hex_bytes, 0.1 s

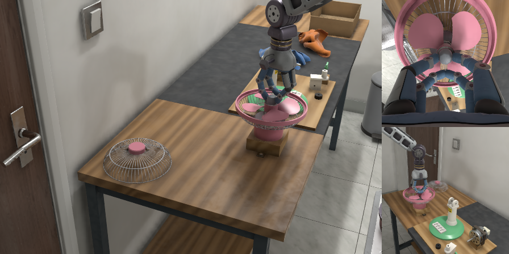R 254 663 1280, 0 100 -1, -77 1 64, 21, tips 18 -18 146, 18 19 146, -18 5 141, -18 -6 141. Camera 830, 0 52 86, 100 -1 0

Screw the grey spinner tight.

8017DB80680380BA72F3A800800800800800800800800800800800800
